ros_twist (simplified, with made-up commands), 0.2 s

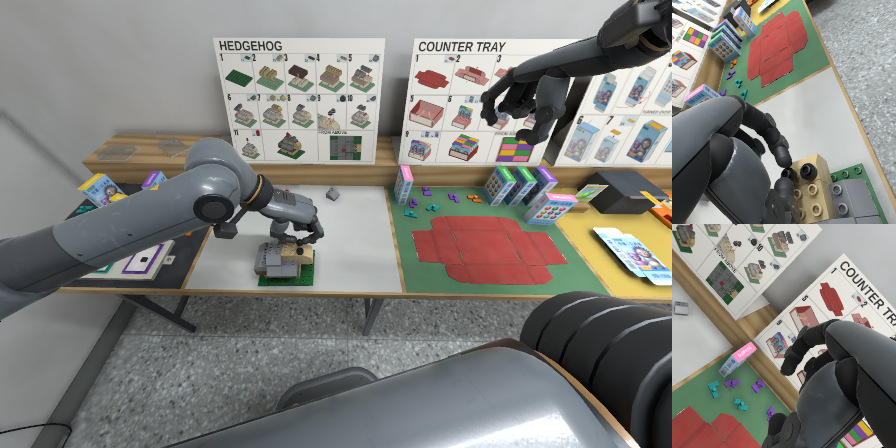R 399 -378 304, -1 -1 -100, 100 1 -1, 23, tips 17 19 108, 26 74 109, 6 44 74, -13 40 66. L 414 -14 96, -1 2 -100, -1 100 2, 3, tips 16 -30 108, 25 -55 110, 6 -45 63, -13 -42 57. Head -14 51. Camera 125 -19 494, 61 -15 -77, -24 -97 0

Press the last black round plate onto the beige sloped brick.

right_twist: {linear: {x: 0.000, y: 0.000, z: 0.000}, angular: {x: 0.00, y: 0.00, z: 0.00}}
right_gripper: {position: 0.024}
right_thumb: {thumb_x: 0.000, thumb_y: 0.000, thumb_z: 0.000}
right_index: {index_x: 0.000, index_y: 0.000, index_z: 0.000}
right_middle: {middle_x: 0.000, middle_y: 0.000, middle_z: 0.000}
right_ring: {ring_x: 0.000, ring_y: 0.000, ring_z: 0.000}
left_twist: {linear: {x: -0.007, y: 0.003, z: -0.023}, angular: {x: 0.01, y: 0.04, z: 0.00}}
left_gripper: {position: 0.000}
left_thumb: {thumb_x: 0.000, thumb_y: 0.000, thumb_z: 0.000}
left_index: {index_x: 0.000, index_y: 0.000, index_z: 0.000}
left_middle: {middle_x: 0.000, middle_y: 0.000, middle_z: 0.000}
left_ring: {ring_x: 0.000, ring_y: 0.000, ring_z: 0.000}
head: {pan: 0.00, tilt: 0.00}
